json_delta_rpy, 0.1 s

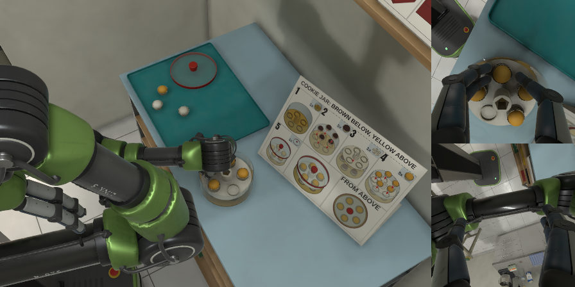R 276 -198 1496, 0 0 -100, 100 0 0, 126, tips 0 -75 146, 12 74 147, -12 74 147. L 584 201 885, -21 20 -96, 70 71 0, 39, tips 0 29 146, 12 -27 147, -12 -28 147. Base. Camera 501 -460 2037, 8 54 -84, 99 -17 -2

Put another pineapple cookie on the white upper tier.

{"left": {"position": {"x": -1.2, "y": 5.3, "z": 20.2}}}
